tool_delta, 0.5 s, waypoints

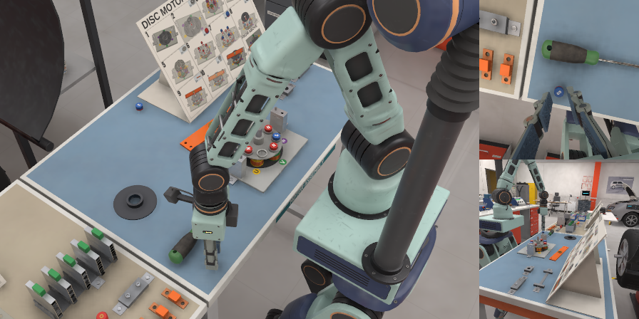R -46 990 616, 0 100 0, 10 0 99, 30. Base. Camera 1039, 1 75 67, 100 -1 0

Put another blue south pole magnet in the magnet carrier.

R500500519500500500499 B500500500
